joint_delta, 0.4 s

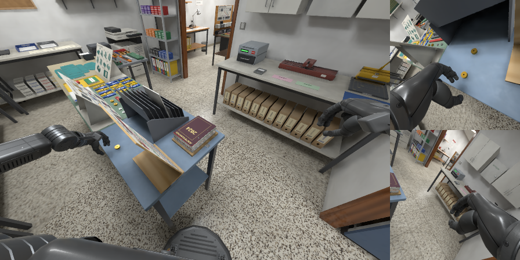R joints 128 89 -102 139 -115 71 -126, 387 -321 342, 34 -1 -94, 94 -2 34, 14, tips 15 32 124, 23 61 125, 6 62 126, -10 40 66, -22 39 59. L joints 103 92 -124 104 58 -39 44, 399 519 72, -1 0 -100, -97 -25 1, 41, tips 15 -19 124, 23 -75 126, 6 -75 125, -10 -40 66, -21 -39 60. Torso joints 375. Base. Head 8 45. Camera 72 12 600, 70 10 -71, 14 -99 0

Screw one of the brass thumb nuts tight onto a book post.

R500500500500500500500501t500500500i500500500m500500499r500500500l500500500 L453371492382524562545499t500500500m499500500r500500500l499500500 B500500500
